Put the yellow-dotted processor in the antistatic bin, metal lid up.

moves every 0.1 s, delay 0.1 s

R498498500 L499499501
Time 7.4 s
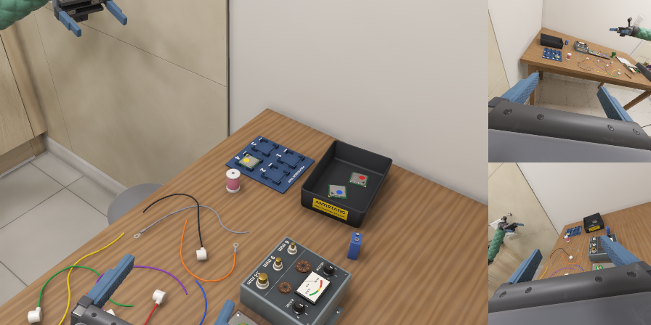C540 R485614329532518593592518465110e361589212 L420627515566527430429492430110e273671567

L505500496501500501500
R498498501 L515502488502499501500
L526504480503499502500
L533505474504498504495
R499499500 L537506471505498505500e551497500
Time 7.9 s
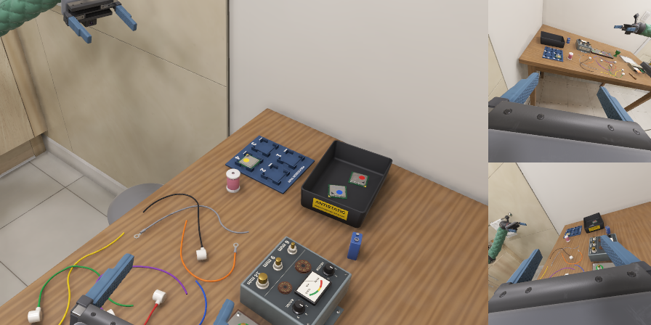C540 R485614329532518593592518465110e361590212 L431629507566533432430493429105e285669569

L539506469506498505492e557501495
L540507468507498505500e559502491
L539507469507497505492e559501488
L539508469507497506500e559501484
L539509469507497506492
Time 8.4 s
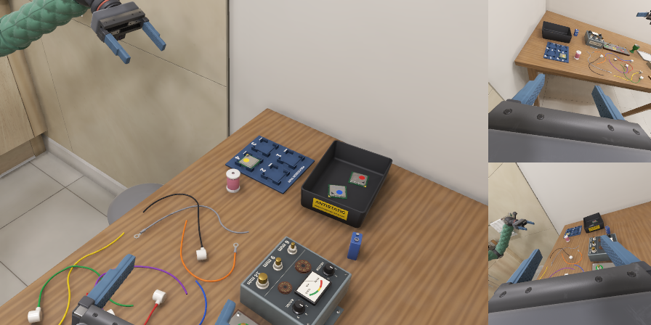C540 R485614329532518593592518465110e361589212 L453634490564547439434494425089e315669565

R498498501 L539509468507497506500
R498498501 L539510469507497506491
L539510469506498505500
L538512470506498505492
L537513471507497505500
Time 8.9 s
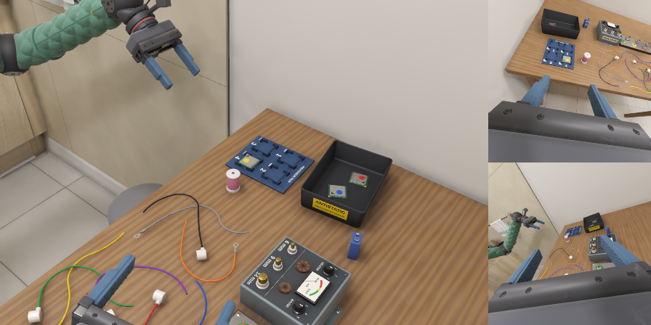C540 R485614329532518593592518465110e360589212 L474640474561560448437497422064e342667553

L538514470507497506492
L538517470506497505500
L537519471505498504495
L535521473505498504500
L531521476
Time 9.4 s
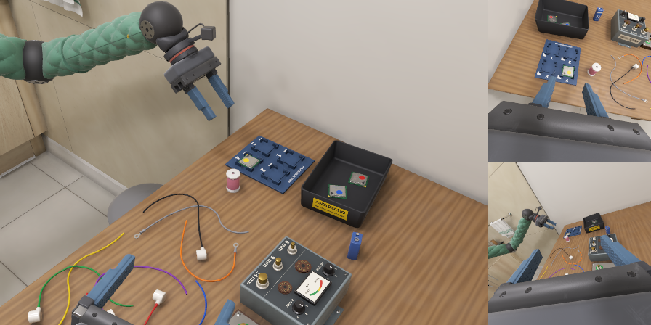C540 R485614329532518593592518465110e360589212 L495650458557571458441499420051e365664538

L526523479501499501500e523507470
L522523483
L516520487
L511517491
L506512495
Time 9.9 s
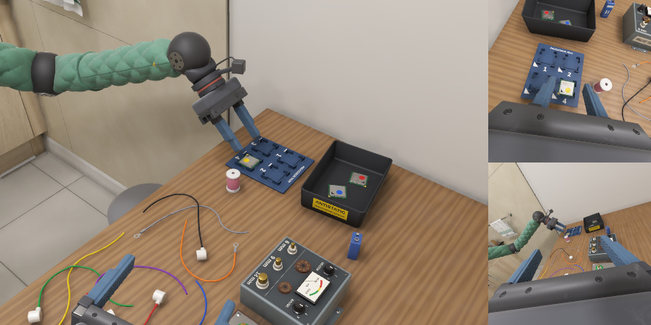C540 R485614329532518593592518465110e360589211 L506662449556572459441499419051e372667528

hold
L500499500
hold
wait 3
L498496501
hold
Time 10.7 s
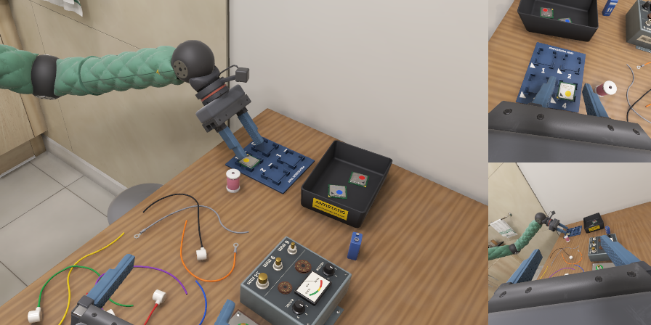C540 R485614329532517593592518465110e360589211 L507664448556572459441500419051e372668527

L498497501
hold
hold
L499506501
L500513500
L500516500
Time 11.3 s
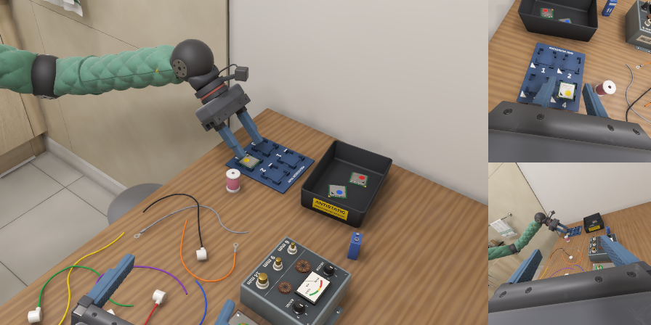C540 R485614329532517593592518465110e360589211 L507665449556572459441500419051e371669527

L499513500
L498508501
L499504501
hold
hold
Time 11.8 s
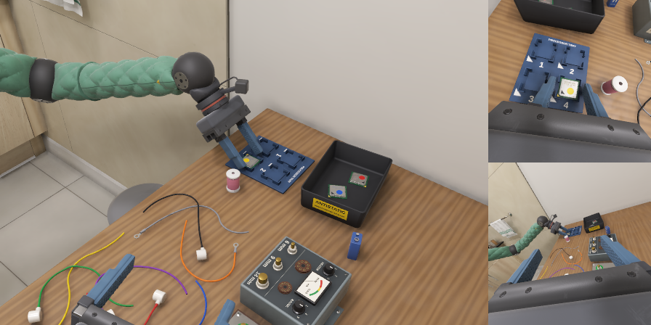C540 R485614329532517593592518465110e360589211 L507671449556572459441500419051e370671527

L499498500500500500495
hold
L499499501
hold
L499499501500500500487
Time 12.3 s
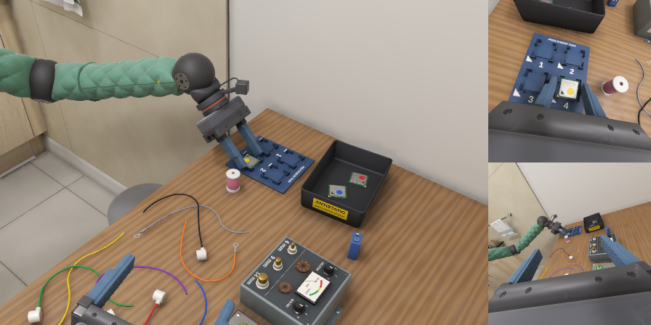C540 R485614329532517593592518465110e360589211 L507671449556572459441500419046e370670527

L499498500
hold
hold
hold
L498491501
L499482500
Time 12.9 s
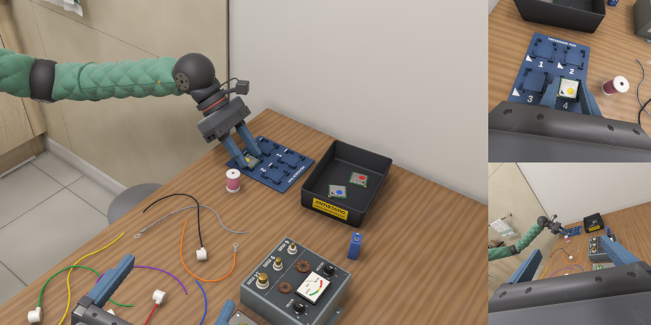C540 R485614329532517593592518465110e360589211 L507671449556572459441500419037e370670527

L501472499
L505466496501499500500
L516465490501498501500
L528469483501498501500
L537479477501498501500e537480463
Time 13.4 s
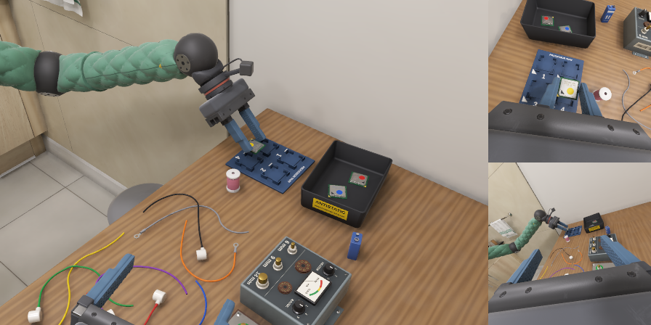C540 R485614329532518593592518465110e360589211 L513656445556573461443500418037e381661522

L540490475501497501500
R498498500 L541497474501497501500
L542498475501497501500
L543498474501497500500
L542497474501497500500
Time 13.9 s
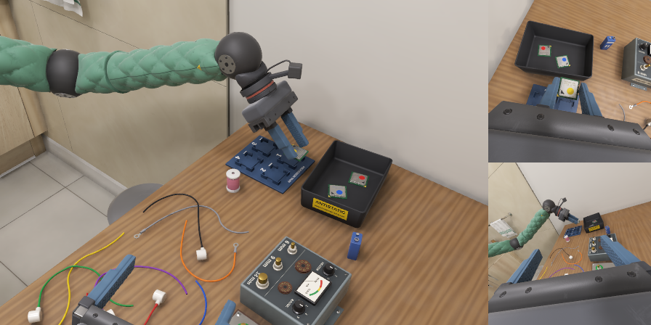C540 R485614329532518593592518465110e360588211 L535653432555575464446499416037e398650503

R498498501 L539498475501497501500
L536498477
L531499480501498500500
L526499484
L519504490
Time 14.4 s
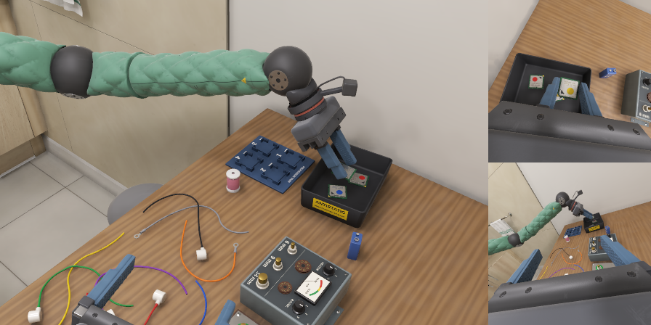C540 R485614329532517593592518465110e360589211 L555653419555577467449500414037e410636482

L512508494500499500500
L504507498
L500501500
hold
hold
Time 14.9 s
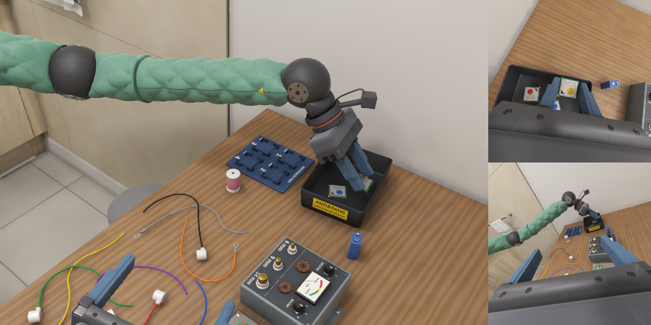C540 R485614330532518593592518465110e360589211 L560656417555577468450500413037e411634477

hold
hold
R498498500 L499510500
L499521500
L499528500e499510482
L499527500500499499500
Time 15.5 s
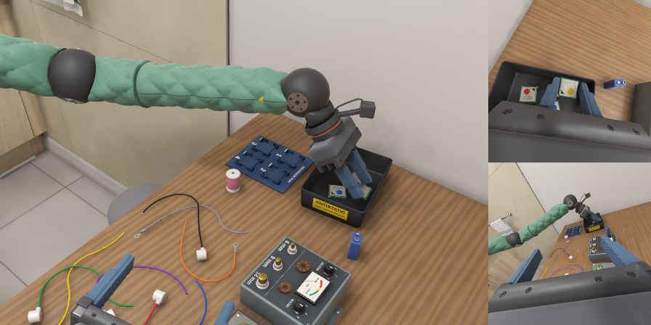C540 R485614329532518593592518465110e360588211 L560664416555577468450500413037e410637476

L498521500
L498513502
L498507501
L498503501
L499500501
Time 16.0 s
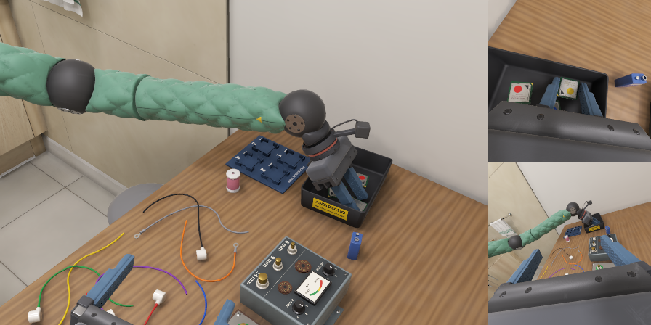C540 R485614329532518593592518465110e360588211 L560672416556576468451500413037e409641475

L499499501
hold
hold
L498498501500500500510
L498498501500500500507
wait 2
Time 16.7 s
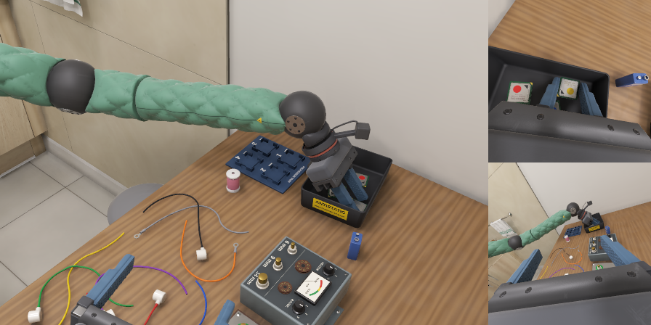C540 R485614329532517593592518465110e360588211 L560672416556577468451500413044e409641474

L498496501
L498487501
L499476501
L498465501
L495458501499500499500
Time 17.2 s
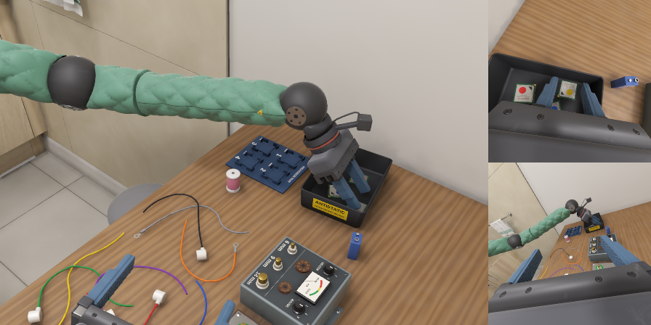C540 R485614329532517593592518465110e360588211 L560664416556577468451500413044e410638476

L489453505497500496500
L482455510496501493518e494507520
L477462514496500493500
L476467514495500493536
L479475512496500494500
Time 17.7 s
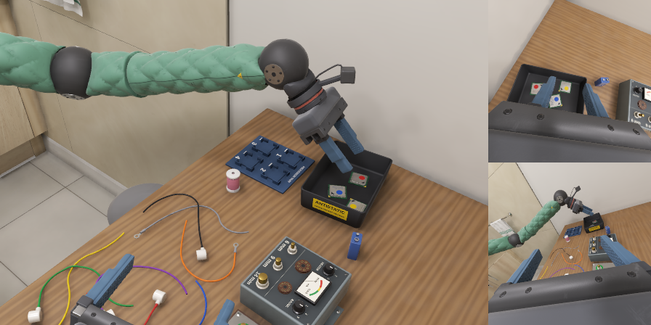C540 R485614329532518593592518465110e360588211 L551643421564568464451500413073e405642491

L482479510497501495500
L489487505
L495495503499500499500
hold
hold
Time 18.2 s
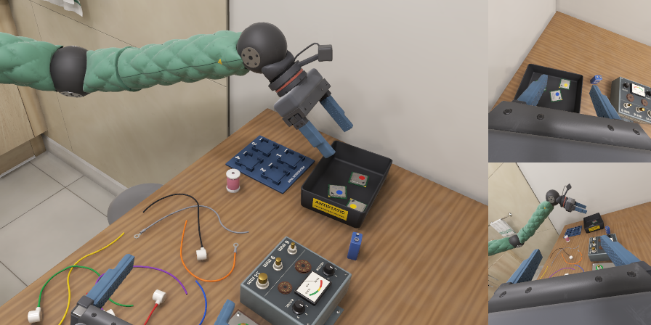C540 R485614329532517593592518465110e360588211 L547638424567564462451500413080e402645496

hold
hold
hold
hold
hold
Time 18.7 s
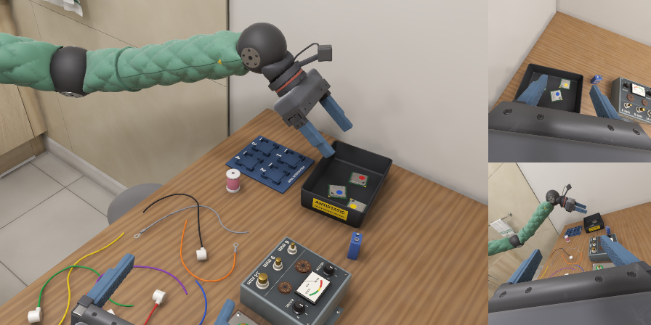C540 R485614329532517593592518465110e360588211 L547638424567564462451500413080e402645496

hold
hold
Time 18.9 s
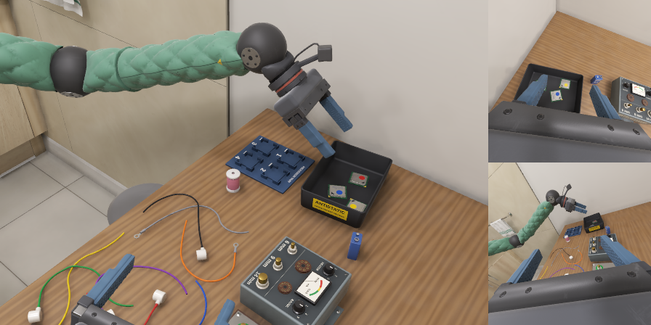C540 R485614329532517593592518465110e360588211 L547638424567564462451500413080e402645496

hold
hold
hold
hold
hold
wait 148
done
